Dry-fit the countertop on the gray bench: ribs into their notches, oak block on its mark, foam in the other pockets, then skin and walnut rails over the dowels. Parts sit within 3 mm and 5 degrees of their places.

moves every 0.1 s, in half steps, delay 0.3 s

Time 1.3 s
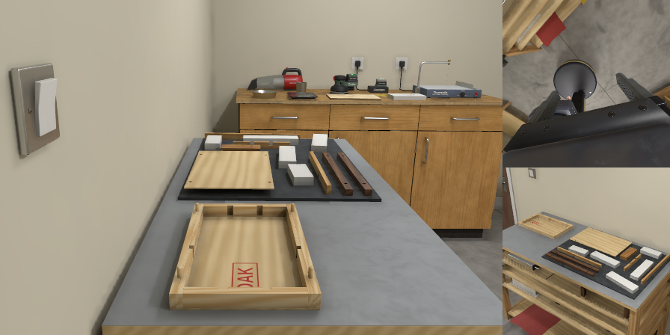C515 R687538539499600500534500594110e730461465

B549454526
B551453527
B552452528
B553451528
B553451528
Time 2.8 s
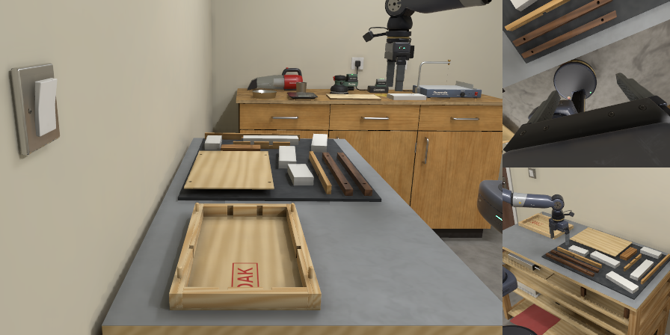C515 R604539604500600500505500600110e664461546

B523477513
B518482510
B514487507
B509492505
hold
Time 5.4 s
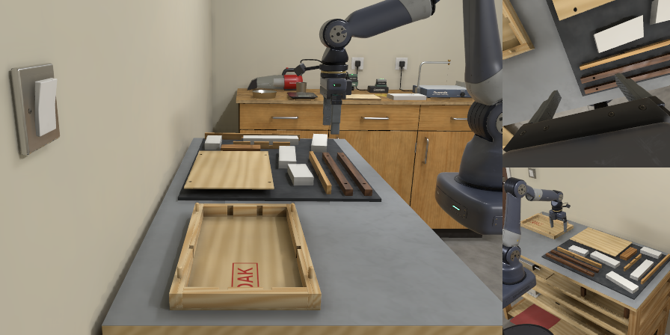C515 R550560547500600500498500600104e626464551

R454534392
R454532392499502502500
R455532390499502502497
R455532390
R454532392
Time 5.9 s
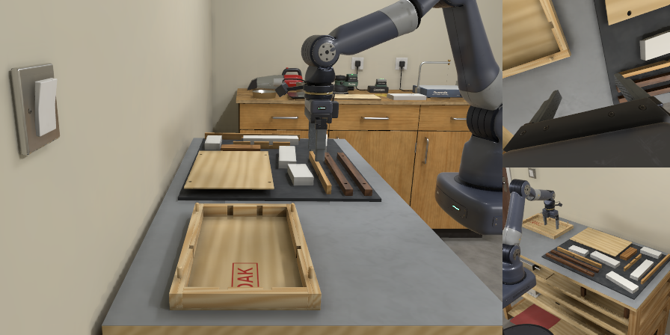C515 R537569517500600500498500600104e610473538

R456532392
R456534392
R456532392
R461532403
R474536433
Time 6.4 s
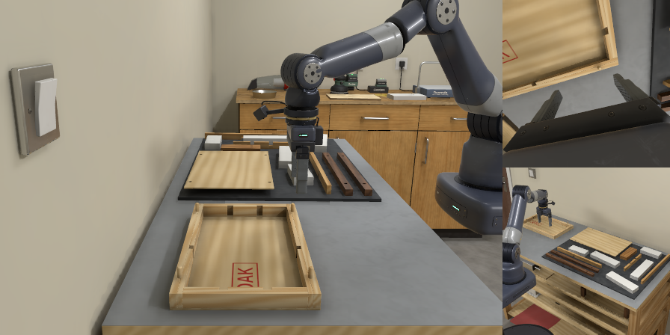C515 R525578487500600500499500600101e596489522

R485536465
R493520489
R499506497
hold
hold
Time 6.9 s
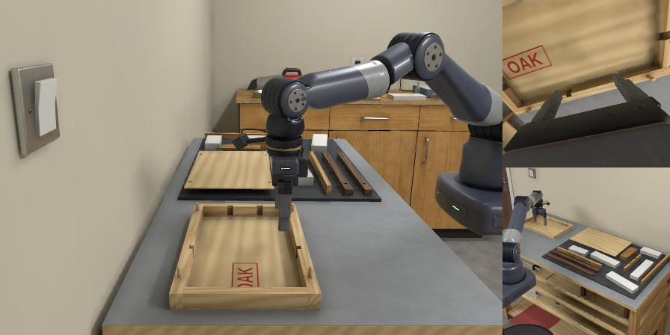C515 R516588465500600500499500600101e587511509

hold
hold
R501496503
R502494505
hold
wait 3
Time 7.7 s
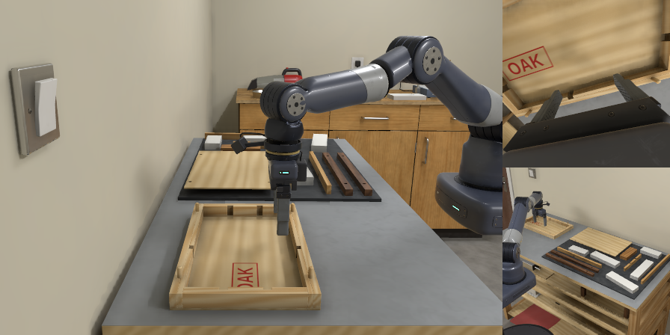C515 R516589465500600500498500600101e587512509

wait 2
R512512491
R520528482500498500500
R519536483
R512536491
R513530498
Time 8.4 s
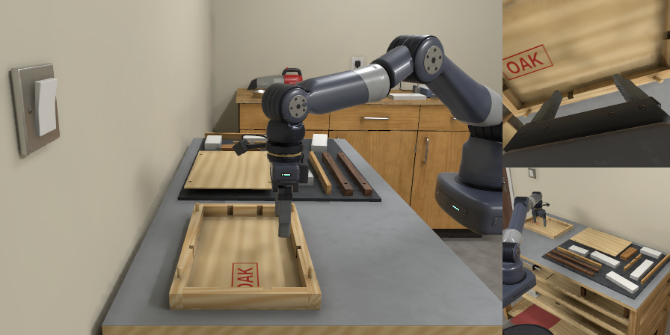C515 R517591463500600500498500600101e587512508

R517522500
R529508502
R548502503498500499500
R569500504
R586498504
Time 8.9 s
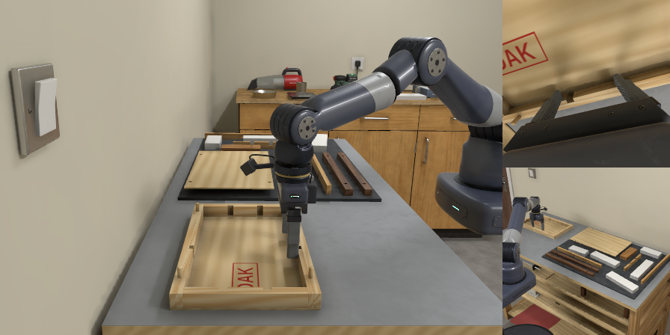C515 R521599461500600500498500600101e588513506

R594498505
R596498505
R594498505
R594498505
R594498505
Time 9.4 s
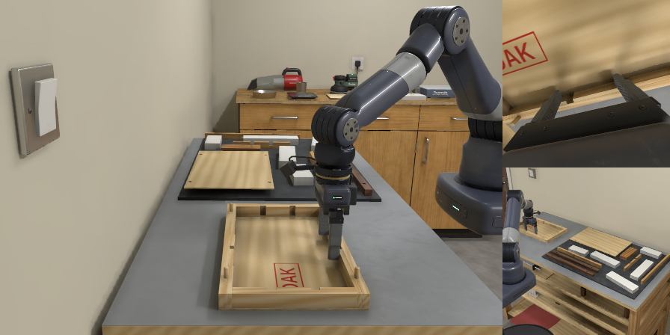C515 R542600462500600499498501600101e598498507

R592496504
R580496504
R563498504
R547500505
R533496502
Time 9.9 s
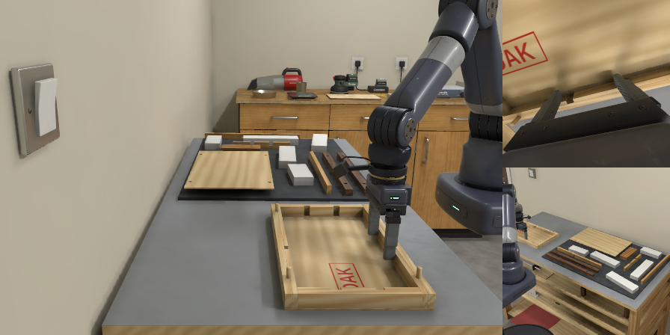C515 R565599462500600499498500600101e611485508

R515480501
R499462502
R495452502
R497456503
R499472502
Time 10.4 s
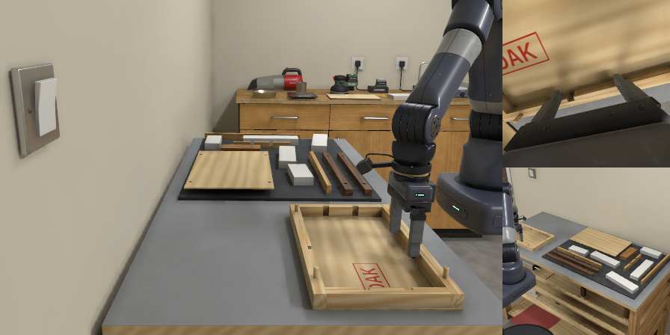C515 R576597462500600500498500600101e617481509

R499490502
hold
hold
hold
hold
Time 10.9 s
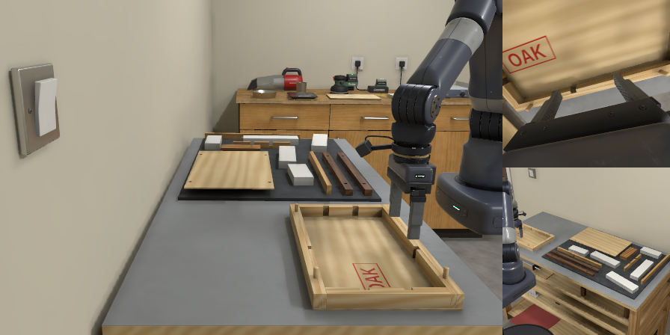C515 R575589463500600499498501600101e620477512

hold
R502500501
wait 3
R495484519500500500497
R487470542500500500492
R473476573
R463492601500500500494
R460502615
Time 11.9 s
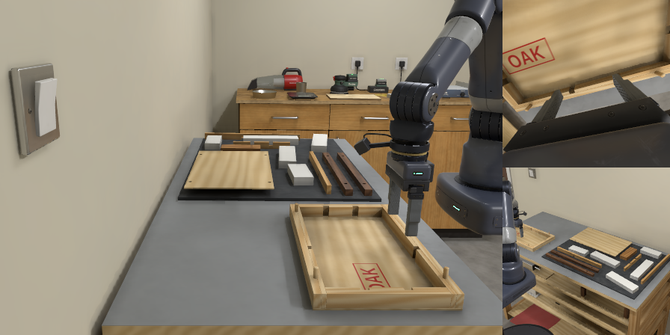C515 R574589464500600500498500600098e620477513

R459502617500500500494
R459500619
R456500620502502501494
R459500619
R459500619502500501495
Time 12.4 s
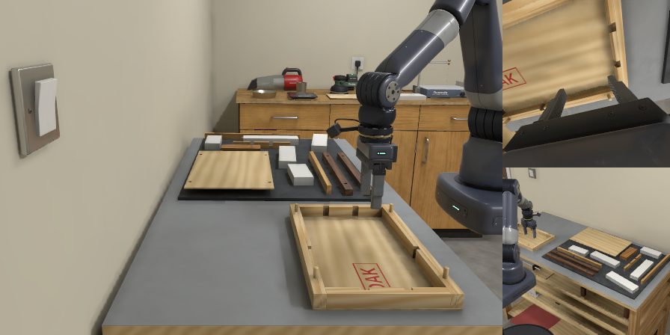C515 R564586493500600499498501600081e618472526

R459500619
R457500616500500500494
R457500618
R457502618502502501494
R459502619
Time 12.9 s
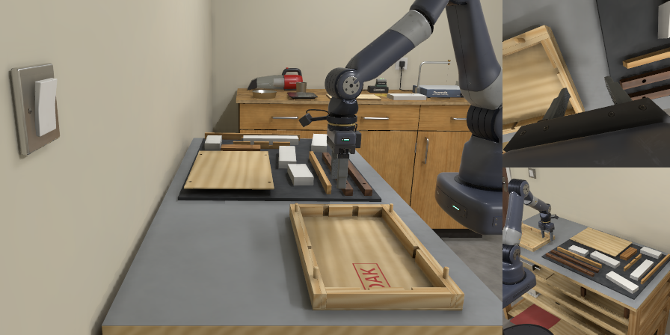C515 R552586525500600499498501600065e614471540

R457500618502500501495
R457500618
R457500616502502501494
R459500617
R459502619502500501494
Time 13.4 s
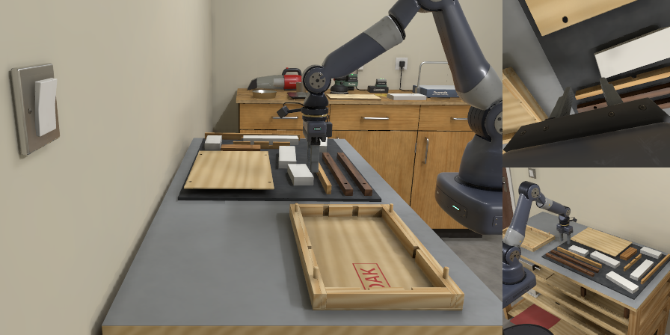C515 R541587554500600499499501600053e607474553

R457502616
R457500616500500500495
R458500615499502502500
R460500615501502503494
R459500617
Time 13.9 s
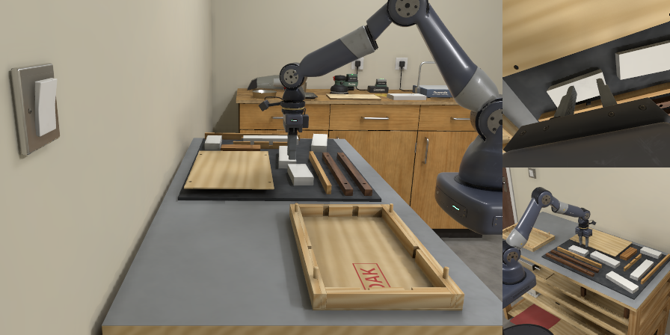C515 R530587586500600500499500600041e598482568

R457500616502500501495
R458500615
R463500608500502500497
R471500585
R478500560
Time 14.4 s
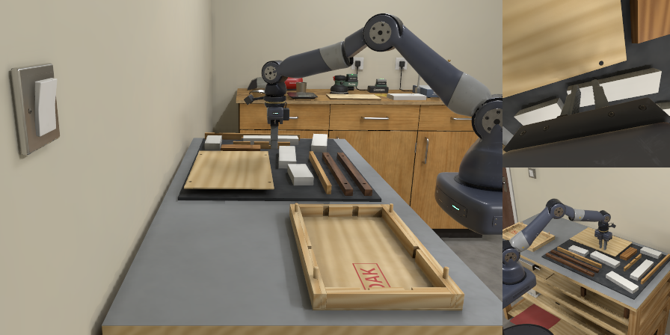C515 R518588618500600499500501600025e590498585

R489498530
hold
hold
hold
hold
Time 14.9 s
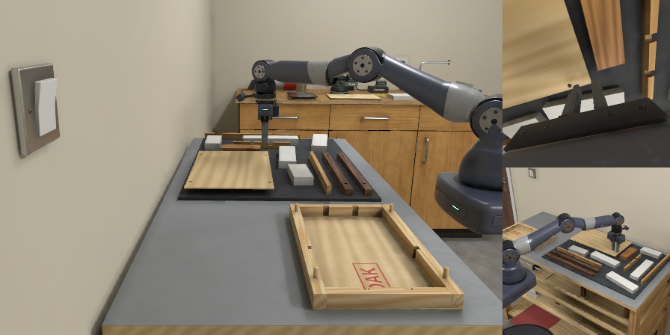C515 R511588639500600499501501600022e583520596

hold
R501496496
R502496494
hold
hold
hold
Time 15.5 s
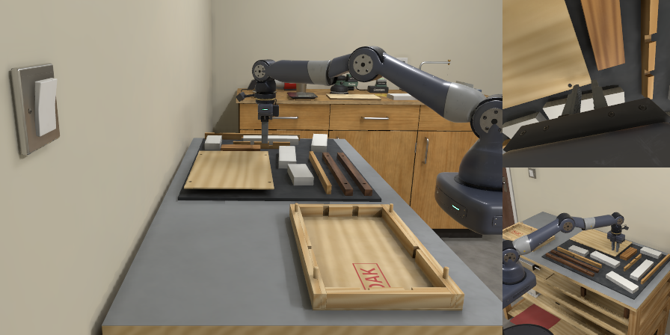C515 R511588638500600499501501600022e583520596

B500496500
B501484500
B501469500
B501456500
B501449500
B502449500
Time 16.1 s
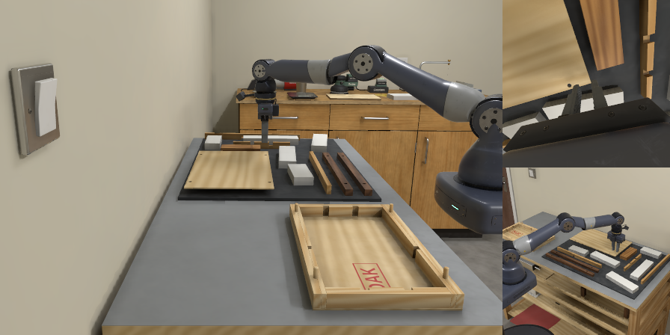C515 R511588640500600500501500600022e583519599

B502455500
B501466500
B500481500
R501496496502500501500
R502496494
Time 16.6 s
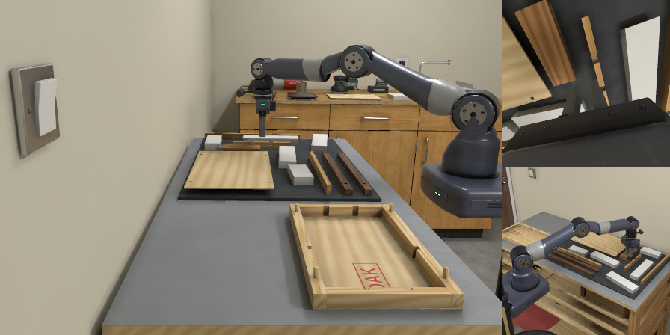C515 R509588667500600499501501600022e582519624

hold
hold
hold
hold
hold
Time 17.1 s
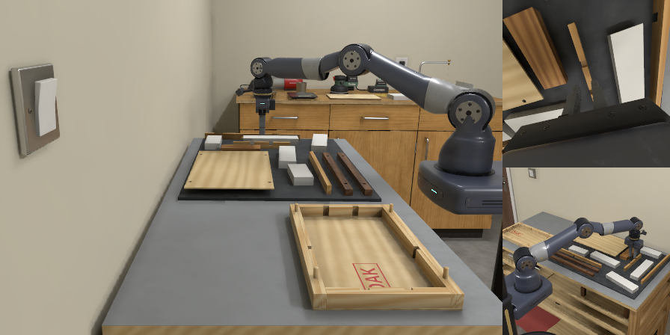C515 R509588671500600500501500600022e582519629

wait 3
R501516503
R501532504
R501536504
R502530501
R503528499
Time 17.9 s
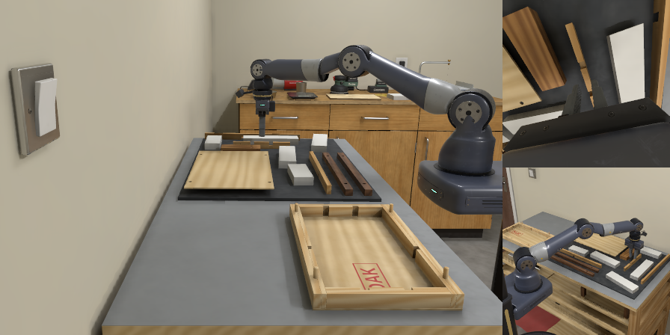C515 R509591671500600500501500600022e582519629

R501522498
R500512500
hold
hold
R503498499500500500478
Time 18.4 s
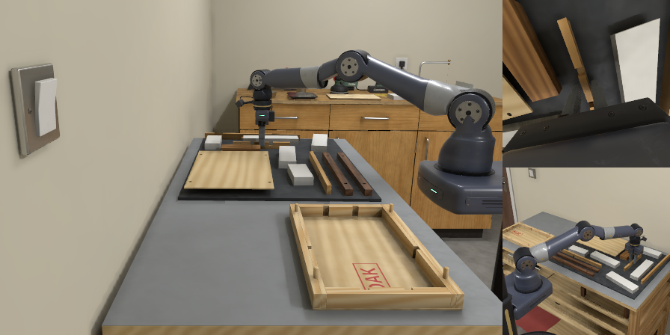C515 R509599672500600500501500600022e581523630

hold
hold
hold
hold
hold
R501468498
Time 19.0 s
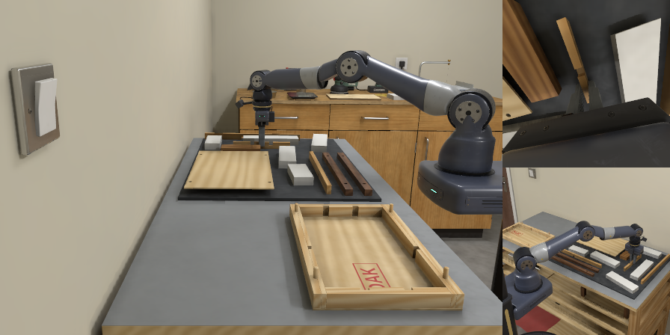C515 R509599672500600500501500600011e581524630

R501438496
R507420481
R511424457
R519448420
R526482388
R529496374
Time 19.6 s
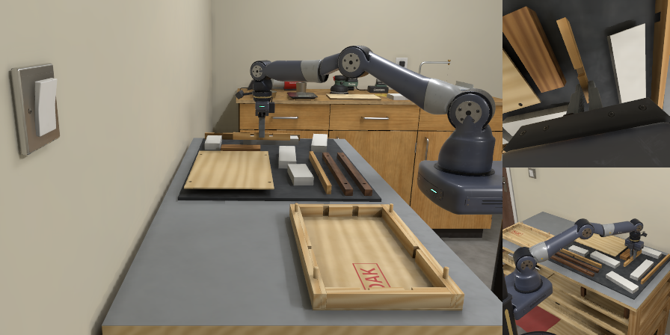C515 R509588670500600500501500600010e582518628

R529498374
R531500375
R531498375
R529498374
R528498376499498497500
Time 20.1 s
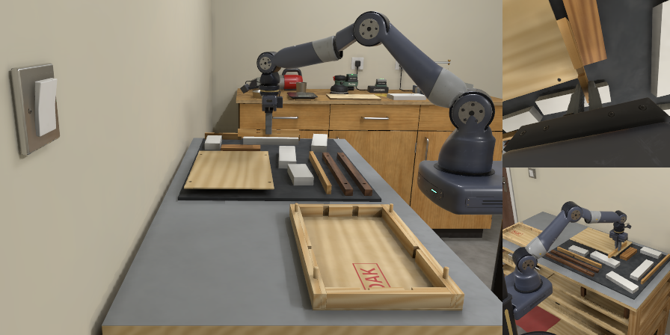C515 R515582642500600500501500600010e589494612

R528498376
R529498374
R528498376
R528498376
R528498376
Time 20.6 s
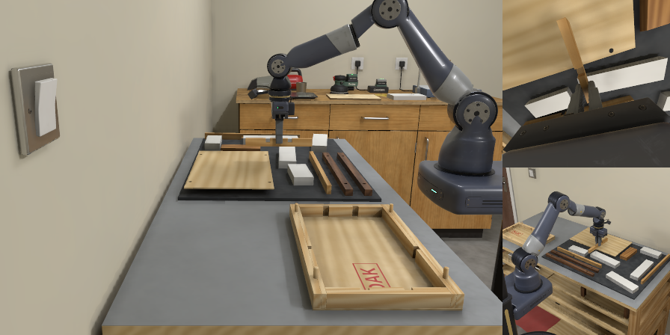C515 R522582607501600500500500600010e595482595

R528500376
R528498378
R528498378
R528498376
R528500376
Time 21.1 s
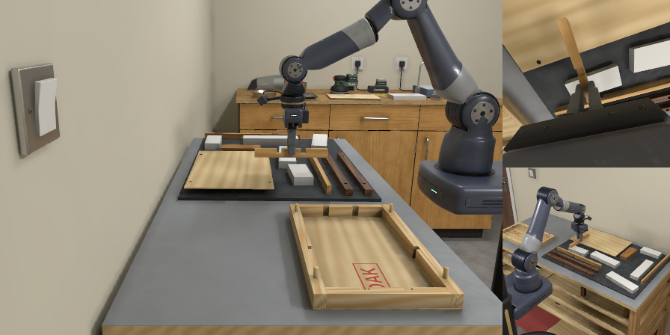C515 R529582573501600500500500600010e600478580

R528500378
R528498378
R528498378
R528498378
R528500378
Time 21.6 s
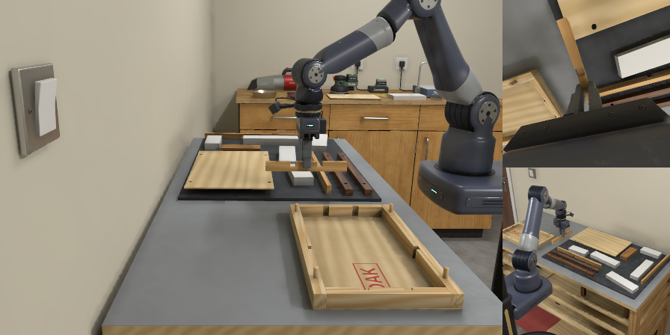C515 R537582539501600500500500600010e603478565

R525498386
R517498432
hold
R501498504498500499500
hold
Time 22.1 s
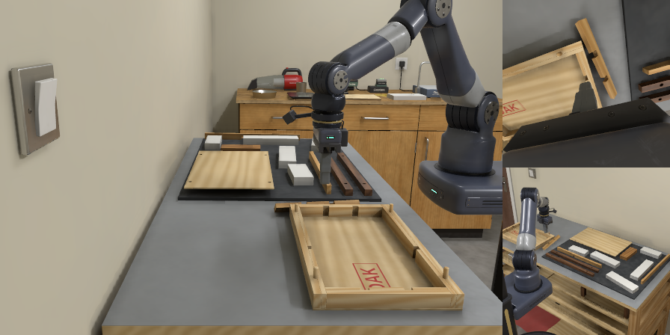C515 R543582508501600500500500600000e604484549

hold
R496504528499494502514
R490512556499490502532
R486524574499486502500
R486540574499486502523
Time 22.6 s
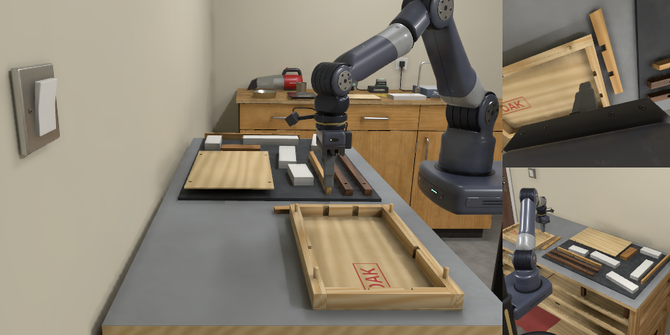C515 R544582502502600500500500600000e604485548

R490546550499490502500
R497542520
R502526505
hold
hold
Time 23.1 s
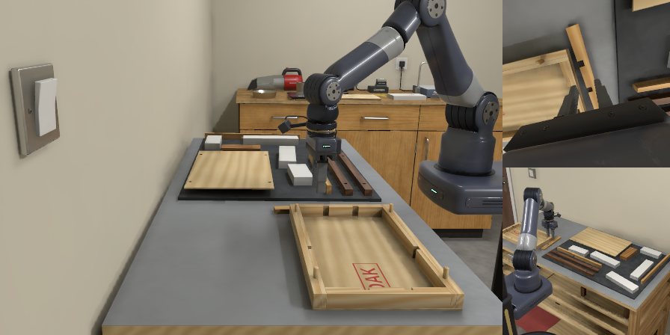C515 R541591518500600499490501599033e601484554

hold
hold
R501498503
R501498504
hold
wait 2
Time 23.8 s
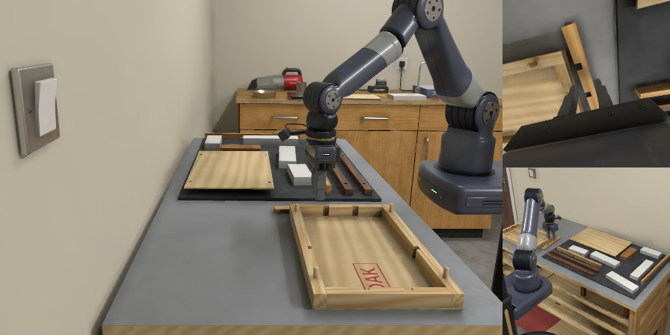C515 R541594519500600499489501599033e600485553

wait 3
R503518503
R503536503
R501540503
R502530501
R502516501
hold
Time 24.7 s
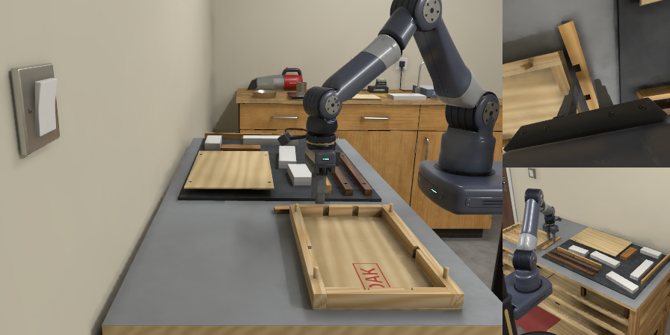C515 R541597519500600499489501599033e599486553

hold
R501498503500500500467
R501498503
hold
hold
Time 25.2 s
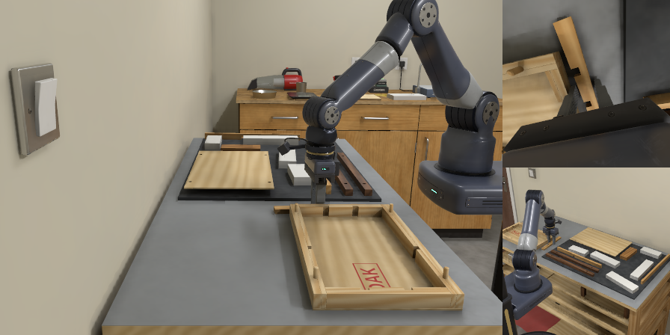C515 R541603519500600499489501599033e597488552

hold
hold
R501470503
R501442503
R503420503
R504410501500496500500
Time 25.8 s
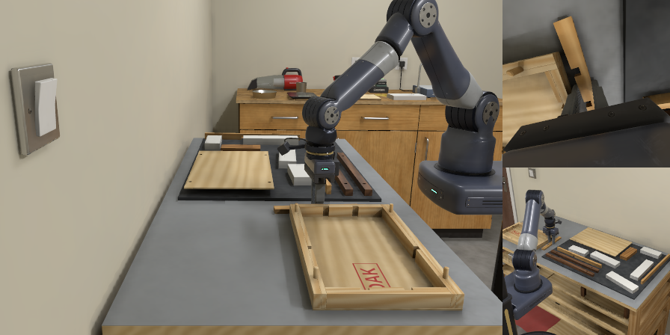C515 R541602519500600500489500599023e597488552

R506420500500478500500
R507438498500458500500
R510466497500440500500
R512488496500430500500
R512498496502426501500
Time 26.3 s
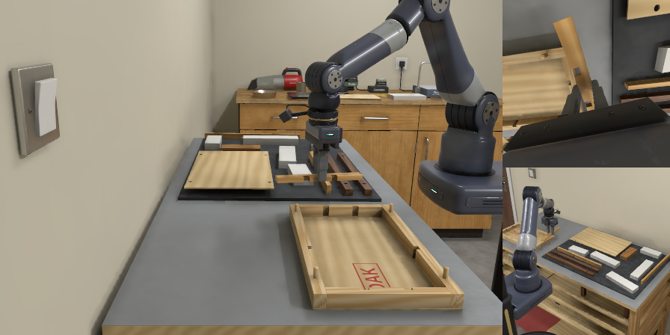C515 R542582519500600499478501598023e605480556

R510498495502426501500
R510500495500426500500
R512500496500426500500
R512498496500426500500
R512498496500424500500
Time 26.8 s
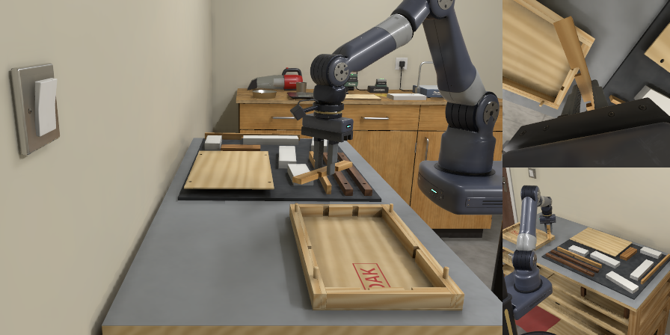C515 R544579517500600500422500563023e607478556

R512498496500426500500
R512498496500426500500
R510498495500424500500
R510498495500426500500
R512498496500426500500
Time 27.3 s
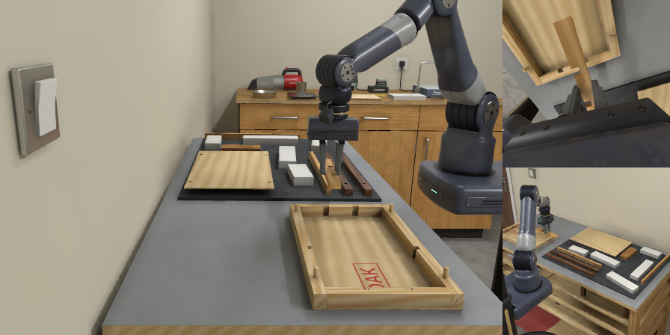C515 R547579515500600500400500496023e609477556

R512498496500424500500
R512498496500426500500
R512498496501424498500
R512498496501424498500
R510500495500426500500
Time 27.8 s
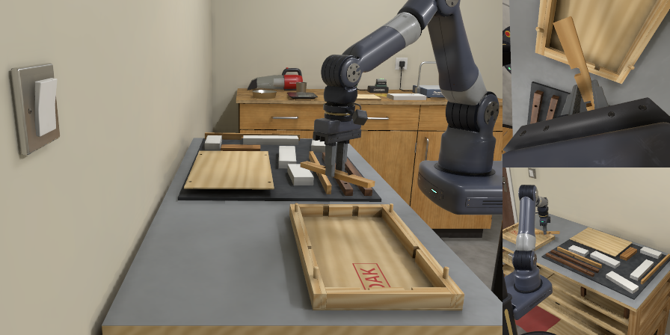C515 R550579514500600500427500432023e610477555

R510506497500428500500
R510516497500434500500
R507534498500456500500
R504548499500480500500
R504548501
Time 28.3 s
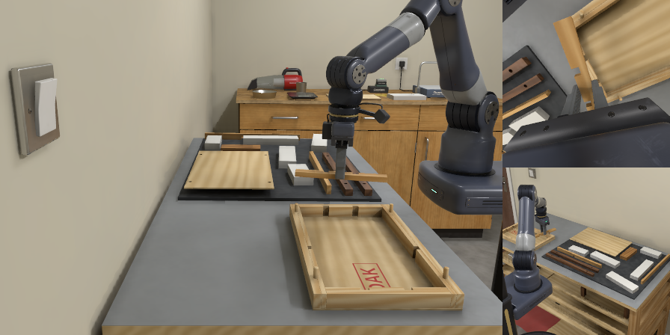C515 R552580512500600500487500401023e611476554

R501540503
R501522503
R501506503
hold
hold
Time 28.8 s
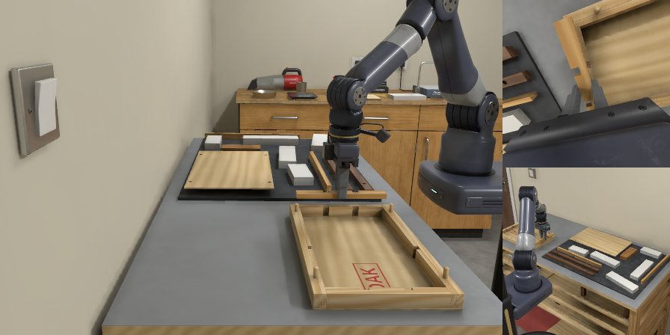C515 R553592512500600501502501400023e608480551

hold
R501498503500498500500
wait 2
R499504502497500501500
R499512502
R499514502
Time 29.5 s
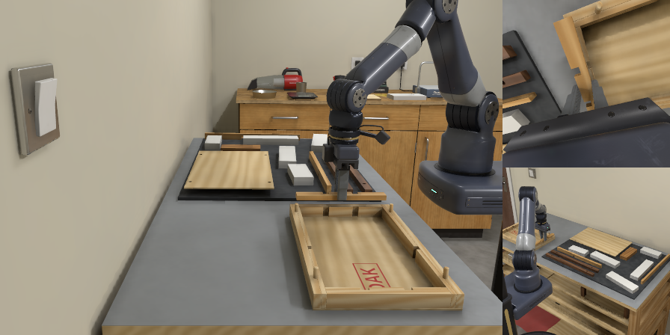C515 R553592512500600501503501400023e607481551

R500512500500500500510
R502506501500500500509
R501502503
hold
R501498503
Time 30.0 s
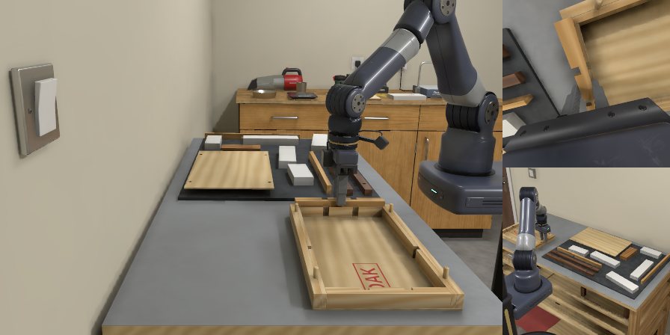C515 R553595511500600500503500400029e606482550

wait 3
R501470503
R503444503498506499506
R505446504490530492500
R504464506483554483506
R504482508480566478500
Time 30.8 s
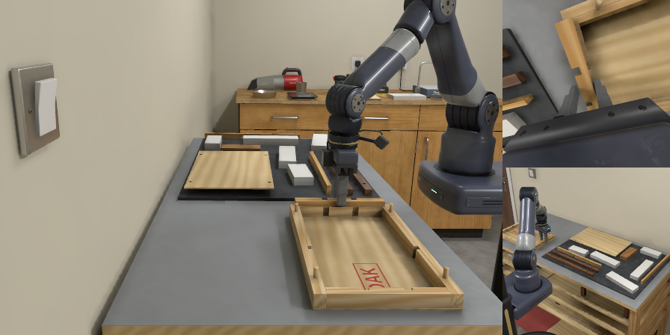C515 R553593511500600500503500400032e607481551

R506496507481570476500
R506500507482570472500
R504500506483570470500
R504500506484568469500
R504500506485566467500
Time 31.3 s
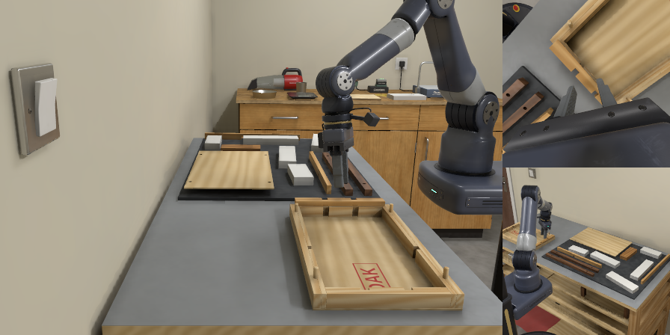C515 R554585513511598483455490411041e607478557

R502498505487566465500
R502494505488564464500
R502492505487564461500
R502492507487562461500
R502490507487560459500
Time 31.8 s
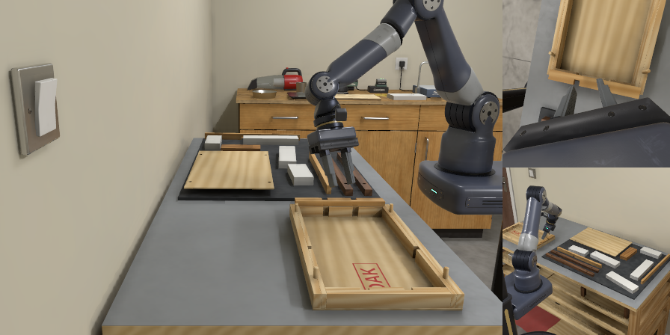C515 R554585514520590461412499453041e603479563

R502488507487558459500
R500488506488558457500
R500490506487556455500
R500492506487552455500
R499492508487552455500
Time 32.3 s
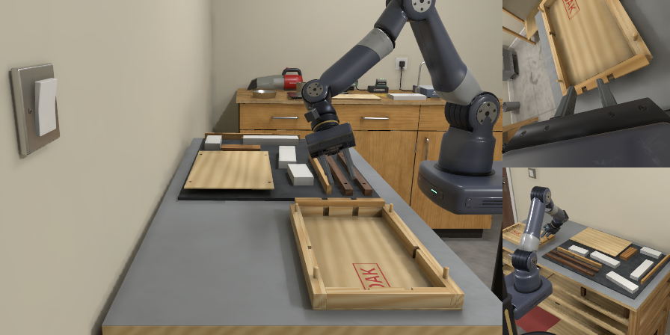C515 R554583515521574436408537513041e600479569

R499496508486550452500
R497500508486548450500
R497506508486546450500
R500510506487542453500
R500512506490532462500
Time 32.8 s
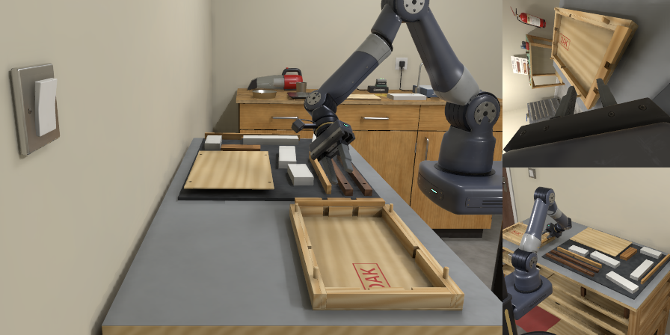C515 R554581517512557419448573544041e598480574

R499506504493522474500
R501502503495512485500
R501500503
hold
hold
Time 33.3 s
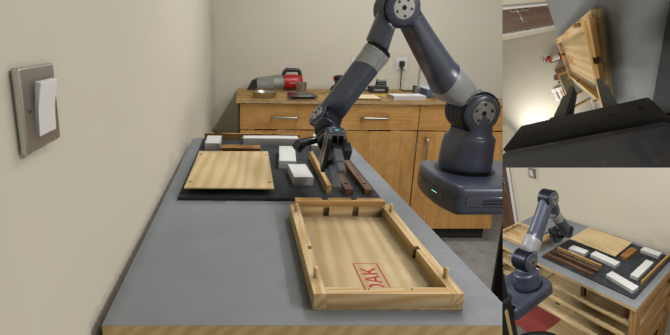C515 R553583518503546411496589546041e594483577

hold
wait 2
R501514498
R500530494
R500534489
R502528488
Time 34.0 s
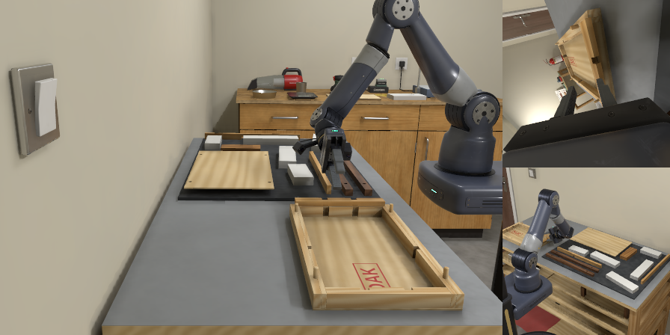C515 R553584518502545411499589545041e594484577

R503520486
R502512484
R502508482
R502508484
R502504490
